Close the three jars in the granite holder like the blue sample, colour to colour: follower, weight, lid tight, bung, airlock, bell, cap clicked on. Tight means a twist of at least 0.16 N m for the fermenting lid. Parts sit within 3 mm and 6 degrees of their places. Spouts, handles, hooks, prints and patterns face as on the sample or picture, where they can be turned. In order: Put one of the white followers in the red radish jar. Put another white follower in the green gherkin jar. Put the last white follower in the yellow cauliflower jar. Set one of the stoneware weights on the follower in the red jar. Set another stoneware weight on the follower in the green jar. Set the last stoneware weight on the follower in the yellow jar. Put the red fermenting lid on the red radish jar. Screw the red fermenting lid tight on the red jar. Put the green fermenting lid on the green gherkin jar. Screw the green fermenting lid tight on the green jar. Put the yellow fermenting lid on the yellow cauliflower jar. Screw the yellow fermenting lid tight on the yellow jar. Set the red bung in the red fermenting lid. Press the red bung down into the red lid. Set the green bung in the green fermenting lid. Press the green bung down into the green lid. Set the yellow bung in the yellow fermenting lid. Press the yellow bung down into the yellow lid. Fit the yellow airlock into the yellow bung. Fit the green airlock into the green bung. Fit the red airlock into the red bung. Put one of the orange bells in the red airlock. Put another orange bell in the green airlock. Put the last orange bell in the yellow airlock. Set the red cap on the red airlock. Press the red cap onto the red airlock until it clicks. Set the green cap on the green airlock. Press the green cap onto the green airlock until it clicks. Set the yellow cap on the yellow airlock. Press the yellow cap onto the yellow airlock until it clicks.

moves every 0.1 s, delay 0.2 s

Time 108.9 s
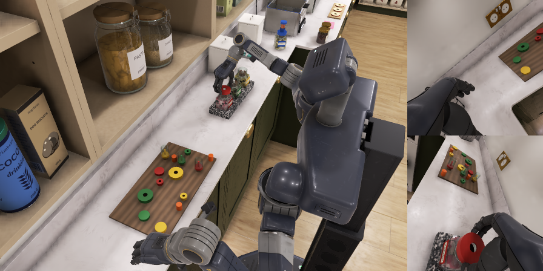C543 R524727578500600500415500448053t515512624i524579625m506579625r490543556l478542551e600692546 L474696347500600500590500456096t515512623i521394624m504394625r487393622l472396602e537704310

R502501500500550500500
R502501500500548500500e529500493
R501501500500546500500e518500495
R501501500500545500500
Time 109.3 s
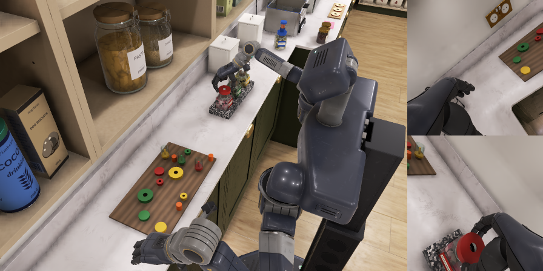C543 R524727579500600500402500519053t515512624i524580625m506580625r490543556l478542551e617696543 L474696347500600500590500456096t515512623i521394624m504394625r487393622l472396602e537704310

R502501500500545500500
R502501499500546500500
R501501499500548499500
R501500500500549499500e467489510
